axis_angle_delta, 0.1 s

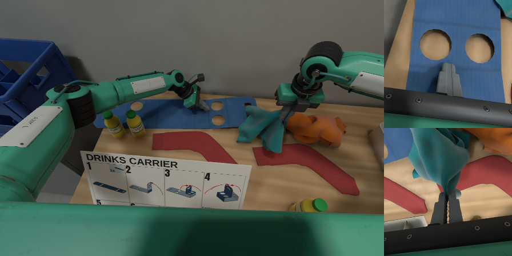R 502 -287 198, 1 -1 -100, -8 -100 1, 4. L 680 -47 18, -5 -68 -73, -100 7 -1, 0. Base. Camera 123 -1 680, 56 2 -83, 3 -100 0

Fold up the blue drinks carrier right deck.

right position: -1.8 3.0 2.8; rotation: 0.14 0.99 0.07 0.4; gripper: 0.0
left position: 0.0 0.5 -0.8; rotation: 0.99 0.13 0.09 1.4
base: 0.0 0.0 0.0
